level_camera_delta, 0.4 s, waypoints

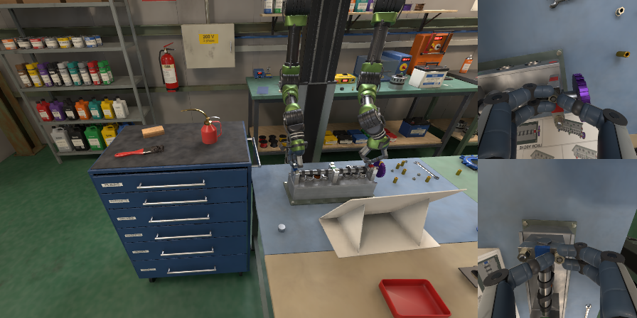R 257 647 896, 0 100 1, -19 -1 98, 6, tips 0 -12 130, 12 8 131, -12 13 131. L 634 646 918, -1 100 0, 98 1 -19, 1, tips 0 8 128, 12 -13 130, -12 -9 130. Base. Camera 802, -1 56 83, 100 2 0

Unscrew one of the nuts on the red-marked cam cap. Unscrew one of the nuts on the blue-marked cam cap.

R501499498499480500494t500510494i500494496m500492496 L498501503501406499499t500492495i500507497m500506497 B500500500
